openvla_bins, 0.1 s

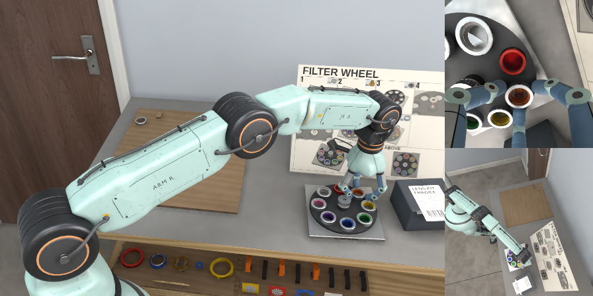R 352 113 1109, 2 78 63, 91 -27 31, 39, tips 0 -27 146, 24 14 146, -24 14 146. Base. Camera 829, -2 -78 -63

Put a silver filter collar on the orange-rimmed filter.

128 127 127 128 128 128 75 128 128 128 128 128 128 127 129 128 128 128 128
